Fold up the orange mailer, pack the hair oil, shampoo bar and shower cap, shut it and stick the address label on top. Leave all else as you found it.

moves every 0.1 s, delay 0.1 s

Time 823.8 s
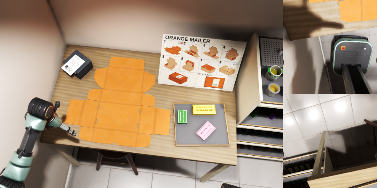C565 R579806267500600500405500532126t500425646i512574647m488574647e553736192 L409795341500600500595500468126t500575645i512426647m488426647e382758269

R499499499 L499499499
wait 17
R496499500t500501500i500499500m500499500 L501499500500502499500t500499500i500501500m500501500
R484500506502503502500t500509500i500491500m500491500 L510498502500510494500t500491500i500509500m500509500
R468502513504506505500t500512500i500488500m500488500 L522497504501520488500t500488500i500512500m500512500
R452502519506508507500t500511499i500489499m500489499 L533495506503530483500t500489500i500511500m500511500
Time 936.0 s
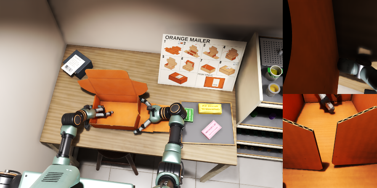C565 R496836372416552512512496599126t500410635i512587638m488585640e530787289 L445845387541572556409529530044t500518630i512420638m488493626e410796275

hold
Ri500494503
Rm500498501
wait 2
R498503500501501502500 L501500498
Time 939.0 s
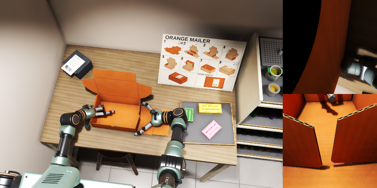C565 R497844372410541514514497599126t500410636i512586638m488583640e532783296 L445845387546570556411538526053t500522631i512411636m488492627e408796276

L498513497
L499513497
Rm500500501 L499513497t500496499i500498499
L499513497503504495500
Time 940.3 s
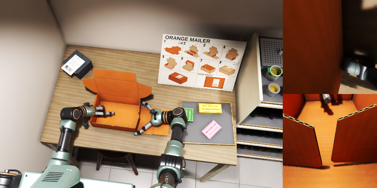C565 R496844373410541513513497599126t500410636i512586638m488584640e532783296 L445845387544579543411532531054t500522631i512408635m488493626e409796281

L499498499484502499500
R500500498 L499498500484501500500
R500501499 L500498501485501500500i500501500
R500501499i500492504m500499500 L499497501489502497500
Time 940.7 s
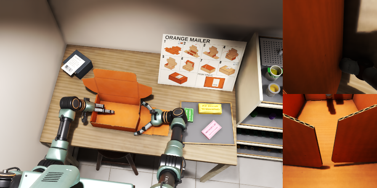C565 R497845372410541514514497599126t500411636i512586638m488584640e532783296 L445845386544587523411539525053t500520630i512407634m488493626e407793292

R499501499 L498497500494502493500
L498497499497502490500
L498497499498503490500
L499497499499502494500
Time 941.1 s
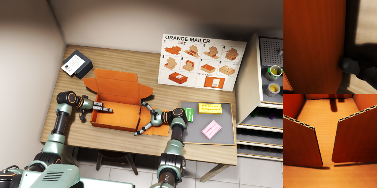C565 R497845373410541514514497599126t500411636i512587638m488584640e532782297 L444845386554583514417550524054t500521631i512409635m488491627e404791299

hold
hold
R500499498
hold
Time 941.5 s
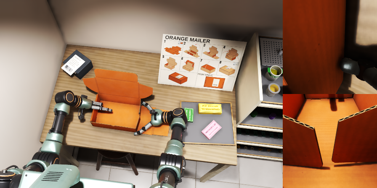C565 R497845373410541514514497599126t500411636i512587638m488584640e532782297 L444844386556582513419553525054t500521630i512409635m488491628e402790300

Rt500506503i500490505 Lt500497499
L500499499503500499500
L500499498510502498500
L499499498515502497500
L499499497516501497500
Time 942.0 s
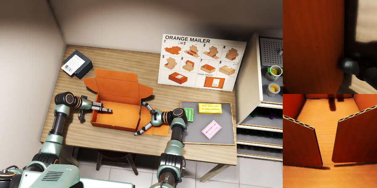C565 R497845373410541514514497599126t500411636i512587638m488584640e532782297 L445844386557580517419552529053t500520630i512409635m488491628e402791297

L499499497515500497500
L500500498514500497500
L500502499511500497500i500498499
L500504498508500498500
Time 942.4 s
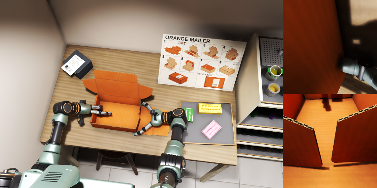C565 R497845372410541514513496599126t500410636i512586639m488584640e532782297 L444844386560572534421547540054t500521630i512409635m488491628e400795288

L499508497t500496499i500498499
L499510496i500498499
L499511495503501499500
L500512495m500504497
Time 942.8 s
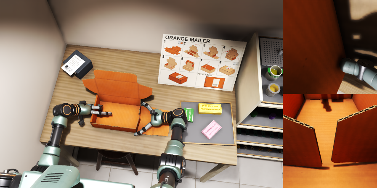C565 R497845372410541514513497599126t500410636i512586639m488584640e532782297 L444844387561570537422546542054t500520630i512407634m488491628e400795286

Ri500492504m500497501 L500512495
L500512495
hold
hold
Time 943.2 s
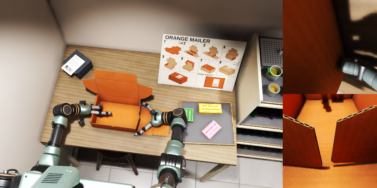C565 R497845372410541514514497599126t500410635i512586639m488583640e532782297 L444844387561570537422545542054t500520630i512406634m488490628e400795287

R501498500t500503502i500496502m500499500 L500506494t500492498i500528514m500500501
R503496499t500499500i500501500m500501500 L499500494503501499500
R505495499t500498499i500502499m500502499 L499497495501500501500i500521511
R507495498t500498498i500504497m500504498 L498495496499498503500i500505503m500503499
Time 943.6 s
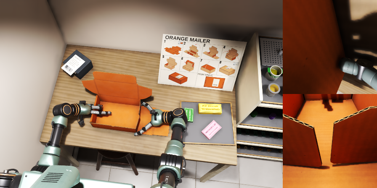C565 R497845372410541514514497599126t500409635i512585639m488582640e532783296 L444843387560571537421545542046t500519631i512422643m488490630e400795286

R512494495t500497497i500505497m500504497 L498493497497497504500m500504498
R519492493t500493494i500510494m500511494 L497488499495497505500t500494498i500501500m500507497
R522492493t500495496i500509495m500511494 L499477500491497507500
R524489493t500497497i500507496m500509495 L501465500487497509500t500494498m500508496
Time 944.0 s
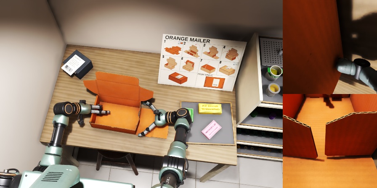C565 R503843371410541514514497599126t500405631i512592636m488589637e535783294 L443841386553577535416541536040t500516630i512428646m488488631e402795286

R535479489t500499499m500505497 L501459500486498507500i500510503m500506497
R543471486t500499499i500502499m500503498 L500461499487499504500t500494497m500507496
R530478489 L499475499492500501500
R510491494m500501499 L499489499497500500500t500493497i500503501m500509495
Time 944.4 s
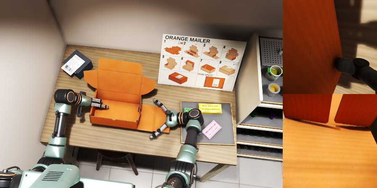C565 R517835367410541514514497599126t500402629i512599631m488598632e544783289 L443826386544587521411538526036t500515631i512436648m488488631e407791296

L498499499
Lt500492496m500510494
Li500501500
R500499499 L500499499500500499500t500491495i500502500m500511493
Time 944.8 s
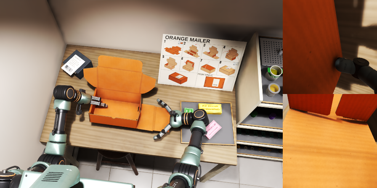C565 R520833366410541514513497599126t500401628i512599631m488599631e546783287 L443824386544588519411539525035t500515631i512438649m488488631e408791297

R500498498
R500497497 Lt500490495m500512493
Li500502500m500513492
hold
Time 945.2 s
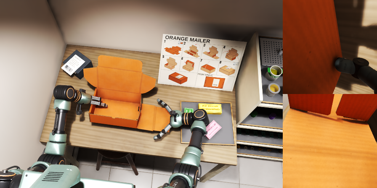C565 R520832366410541514513497599126t500401628i512599631m488599631e546783287 L443824386544588519411539525034t500515631i512440649m488488631e408791298

Lt500489494i500503501
Lm500514491
Ri500499500
Rt500504504i500495503m500495503 Lt500488493i500502500m500515490
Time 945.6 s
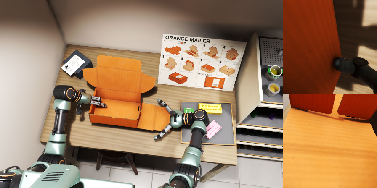C565 R520832366410541514513497599126t500401628i512599631m488599631e546783287 L443824386544588519411539525032t500514631i512442649m488488631e408791298

Rt500512510i500487509m500487509
Rt500519514i500480512m500480513 Lt500487492i500503500m500516489
Rt500520513i500480512m500480512
hold
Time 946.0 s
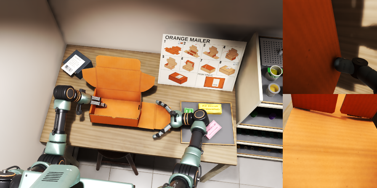C565 R520832366410541514513497599126t500412637i512587639m488588639e546783287 L443824386544588519411539525031t500514631i512444649m488488631e408791297

Rt500507504m500492504 Lt500486492i500502501m500518489
Rt500503502m500495502
Rt500502501m500496502 L500498499500500498500t500486491i500503500m500518487
Ri500494500m500491501 L499500499501500498500i500503500m500517488
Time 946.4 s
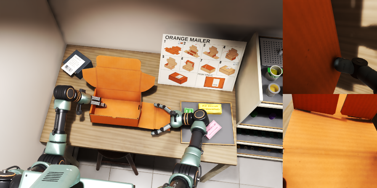C565 R520832366410541514514496599126t500425645i512574646m488576646e546783287 L443824386543588519411539524030t500514631i512445650m488488631e408791297

Rt500500499i500488500m500486501 L499505498505501497500t500487493i500499500m500515490
Rt500499500i500488500m500487500 L499512498508502496500t500489494i500495500m500513492
Ri500489500m500488500 L499519498511502495500t500492495i500492499m500512493
R498498498498500499500i500489500m500488500 L498524498512501496500t500495497i500491498m500510494
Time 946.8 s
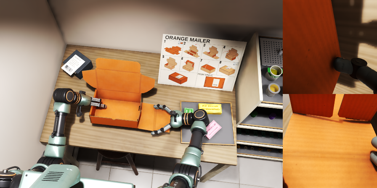C565 R520832366410541514514496599121t500425645i512563647m488564647e546783287 L443827386546586524412539528030t500513631i512445650m488487632e407792294

R498496497493500496500i500489500m500487501 L497526497511501496500t500496497i500492498m500509494
R497494496487501493500i500489500m500487500 L498524497509501497500t500497497i500501500
R498491496482504489500i500489497m500488496 L498520498505500498500t500498498i500502501m500507496
R499489496479507486500i500489493m500488492 L499515499t500497498m500508495
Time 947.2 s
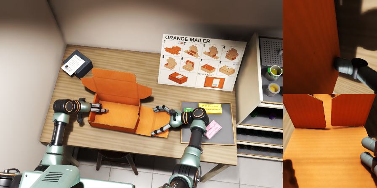C565 R520831365412547510514506599108t500424646i512550647m488549647e546784286 L443838385550579536415538536034t500514631i512437648m488488631e403795286

R501487496479510484500i500487487m500487485 L499510499t500494496i500505501m500510494
R502487496480512484500t500502501i500490491m500492492 L499506499t500488494i500512502m500513492
R504486496482515484500t500518504i500493501m500494501 L499504499t500482490i500522502m500518488
R505484497484517484500t500505500i500498495m500498497 Lt500482489m500519487
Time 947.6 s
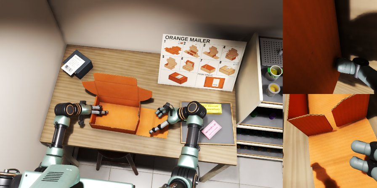C565 R520827363426568504532530590091t500425646i512534636m488533634e545786284 L442843385550578537415538536032t500515630i512443650m488488631e403795285

R506483497486519485500t500508498 Lt500485490i500512500
R506485498489518487500t500510497m500500495 L500500499500500500500t500488492i500504500m500517489
R505487498493515490500t500518499i500500498 Lt500489493i500499500m500515492
R503490499495512493500t500517498 Lt500492494i500495500m500513492
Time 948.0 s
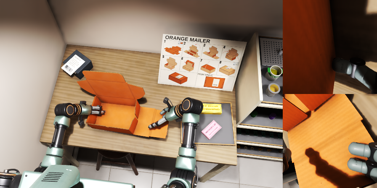C565 R524821363444583506561536571075t500438646i512531631m488530632e543787282 L442844385550578537415538536019t500511630i512460651m488489630e403795285

R501495499t500512497 Lt500494496i500491500m500512494
Rt500506498 L500500499t500497497i500488499m500510494
R500499499500500500500t500501500 Lt500498498i500490499m500509495
Rt500498502 Li500492499m500510494
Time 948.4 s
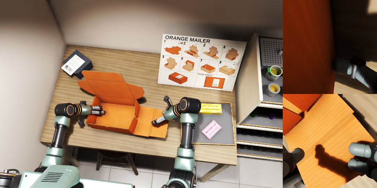C565 R525819362450587508570535562057t500456644i512531631m488531631e543787281 L442844385550578537415538536024t500512630i512452651m488489630e403795285

Rt500497502 Lt500496498i500497499m500511494
Rt500496501 Lt500494497i500502500m500511494
Rt500494501i500495498m500495498 Lt500491496i500508501m500513493
R499499500t500484500i500499500m500500499 Lt500488494i500511501m500514491
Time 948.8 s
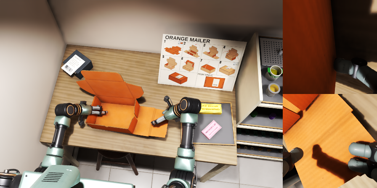C565 R525819362451587508571535562060t500453646i512531631m488531631e543787281 L442844385550578537415538536027t500513630i512446650m488490629e403795285

Rt500494500i500501500m500501500 Lt500487493i500512501m500516490
Lt500487492m500517489
R499499499 Li500504500
Rt500501500 Lt500488493i500499500m500517489
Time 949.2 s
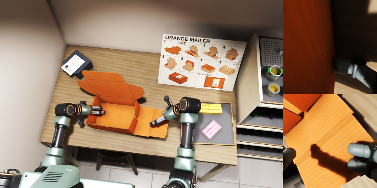C565 R525819363451587508570535562069t500444646i512530630m488530631e543787281 L442844385550578537415538536022t500512630i512456651m488490629e403795285

Lt500489494i500497500m500515491
Rt500501500 Lt500491495i500495500m500513492
Lt500492495i500493499m500512492
Lt500493496m500512493
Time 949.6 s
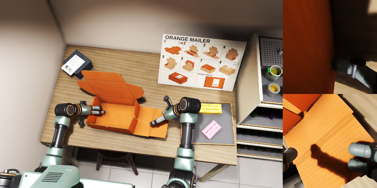C565 R525819363451587508570535562068t500445646i512530630m488530631e542787281 L442844385550578537415538536022t500511630i512455651m488489630e403795285

Rt500501500 Lt500495497
Lt500496497i500497500m500511493
Lt500496498m500512493
Rt500497501i500497499m500497499 Li500498500
Rt500510502i500491497m500490497 Lt500494497i500502500m500513492
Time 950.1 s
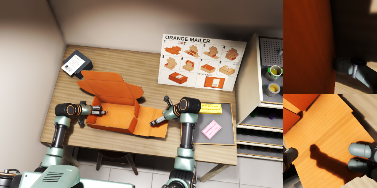C565 R525819363450587508570535562067t500446646i512530630m488530631e542787281 L442844385550578537415538536026t500512630i512448650m488490629e403795285

Rt500525500i500485494m500485494 Lt500490495i500508501m500515491
Rt500529498i500486495m500486495 Lt500488494i500510501m500516490
Rt500521497i500492497m500492497 Lt500487493i500510500m500516489
Rt500511497i500497500m500497500 Li500506500
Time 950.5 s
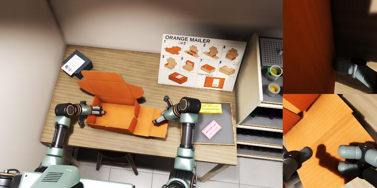C565 R525819363451587508570535562028t500471646i512516625m488516625e542787281 L442844385550578537415538536023t500512630i512453651m488490629e403795285

Rt500468500i500515506m500516506 Lt500488493i500502500m500517488
Rt500473501 Lt500489494i500498500m500516489
Rt500485498i500513504 Lt500491495i500496500m500513492
Rt500491499 Lt500492496i500494500
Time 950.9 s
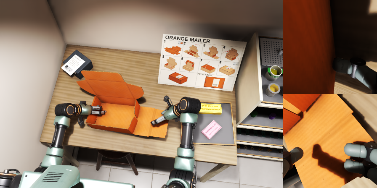C565 R525819363450587508570535562059t500451646i512527630m488528631e542787281 L442844385550578537415538536022t500511630i512455651m488489629e403795285

Lt500494496i500493499m500512492
Lt500495497i500496499
Rt500496500 Li500498500m500513492
Rt500498500
Rt500500499
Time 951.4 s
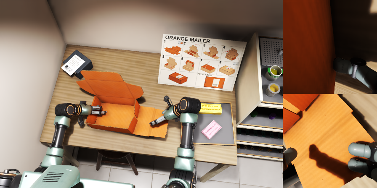C565 R525819363450587508570535562070t500443646i512530631m488530631e543787281 L442844385550578537415538536026t500512630i512448650m488490629e403795285

Rt500502500 Lt500492496i500504500m500514491
Rt500502500 Lt500490495i500508500m500515490
Rt500502500 Lt500488494i500510501m500516489
Rt500502500
Rt500502500 Lt500489494i500503500
Li500500499
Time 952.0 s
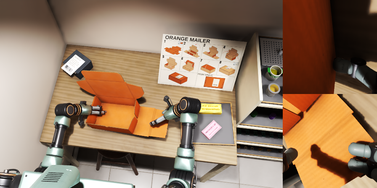C565 R525819363451587508570535562067t500446645i512530631m488531631e543787281 L442844385550578537415538536023t500512630i512455651m488490629e403795285

Lt500490495i500499500
Lt500491495i500498500m500514491
Rt500498502i500496499m500495498 Lt500493496i500496500m500513492
Rt500513502i500489496m500489496 Lt500494497i500494500m500512492
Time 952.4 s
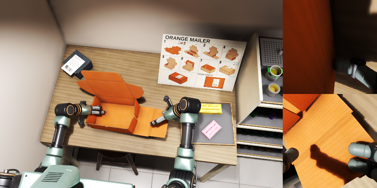C565 R525819363451587508570535562066t500447645i512530631m488531631e543787281 L442844385550578537415538536023t500512630i512454650m488490629e403795285

Rt500528499i500484493m500484493 Lt500495498i500493500m500511493
Rt500528498i500487495m500488495 Li500497500m500513492
Rt500518497i500494498m500494498 Lt500493497i500502500m500514491
Ri500499501 Lt500492496i500505500m500515490
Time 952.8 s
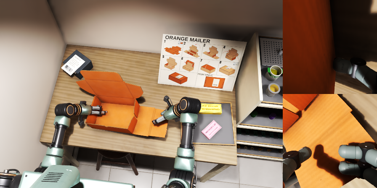C565 R525819363451587508570535562029t500470646i512516625m488516625e542787281 L442844385550578537415538536026t500512630i512448651m488490629e403795285

Rt500492496i500501506m500501506 Lt500491495i500506500m500515489
Rt500499486i500509506m500509506
Rt500493486i500515504m500515504 Li500502500
Ri500513501
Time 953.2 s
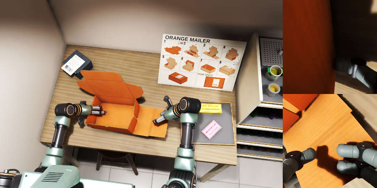C565 R525819363451587508570535562028t500473639i512517630m488518629e542787281 L442844385550578537415538536024t500512630i512451650m488490629e403795285

hold
Rt500498499 Lt500493496i500498500m500513491
Lt500496498i500493499m500510493
Lt500498499i500490499m500509495
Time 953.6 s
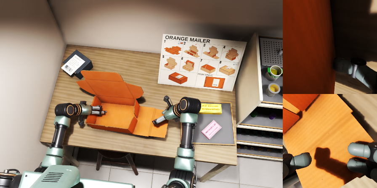C565 R525819363450587508570535562044t500468630i512530631m488530631e543787281 L442844385550578537415538536024t500512630i512452650m488490629e403795285

Lt500499499i500490499m500507496
Lt500499499i500492499m500506497
Lt500499499i500494499m500505498
Li500496499m500504499
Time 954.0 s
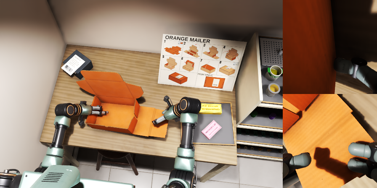C565 R525819363450587508570535562045t500468630i512530631m488530631e543787281 L443844385550578537415538536030t500513630i512441649m488490629e403795285

Lt500499500i500497499
Lm500503499
Li500498500
Li500498500
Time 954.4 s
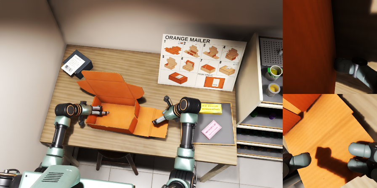C565 R525819363450587508570535562045t500468630i512530631m488530631e543787281 L443844385550578537415538536033t500513630i512437648m488490630e403795285

L499499499i500499499
hold
hold
Lt500499499
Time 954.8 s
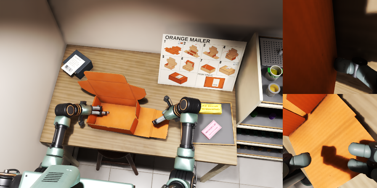C565 R525819363450587508570535562045t500468630i512530631m488530631e543787281 L443843385550578537415538536034t500513630i512435648m488489630e403795285

Lt500499498m500504498
Lt500499499m500503498
Lt500500501m500501499
Lt500501501i500498500m500499499
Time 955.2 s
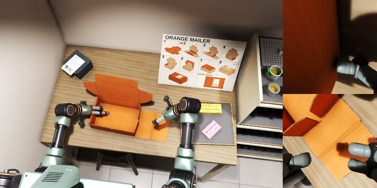C565 R525819363450587508570535562045t500468630i512530631m488530631e543787281 L442844385550578537415538536036t500514629i512435647m488487631e403795285

Lt500503501i500497500m500498499
Li500499500
L500499500i500501500m500499500
hold
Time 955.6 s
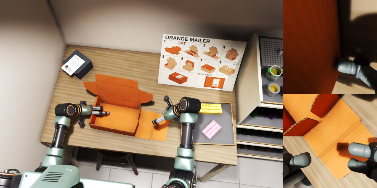C565 R525819363450587508570535562045t500468630i512530631m488530631e543787281 L442844385550578537415538536041t500517631i512433647m488485631e403795285

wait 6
Lt500501500m500499500
Lt500513503i500501500m500491500
Lt500515502i500503499m500483501
L499499499t500514501i500505499m500484502
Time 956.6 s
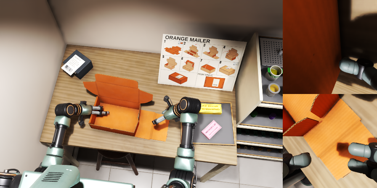C565 R525819363450587508570535562045t500468630i512530631m488530631e543787281 L443844385550578537415538536049t500524632i512435647m488480631e403795285

L498498499i500505499m500489502
L498497499i500505500
L499496499t500502500i500506500
Li500506500
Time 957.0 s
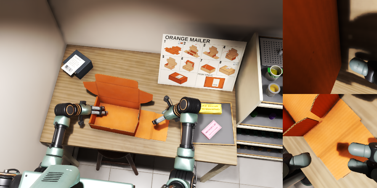C565 R525819363450587508570535562045t500468630i512530631m488530631e543787281 L442843385550578537415538536063t500534633i512441646m488466633e403795285

Li500507500
Lt500500499i500507500
Li500507500
Li500507500
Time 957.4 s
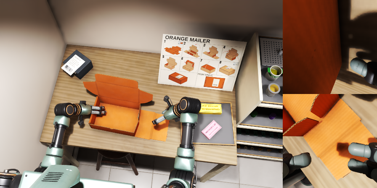C565 R525819363450587508570535562045t500468630i512530631m488530631e543787281 L442843385550578537415538536060t500535632i512450646m488466633e403795285

Li500507498
Li500507495
Li500507493
Li500505492
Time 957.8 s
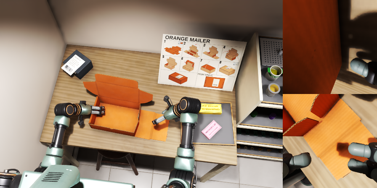C565 R525819363450587508570535562045t500468630i512530631m488530631e543787281 L442843385550578537415538536055t500535632i512459643m488466633e403795285

Li500505492
Lt500501502i500502496m500501499
L499495499t500494498i500507494m500509498
L499489498t500490498i500512496m500512498
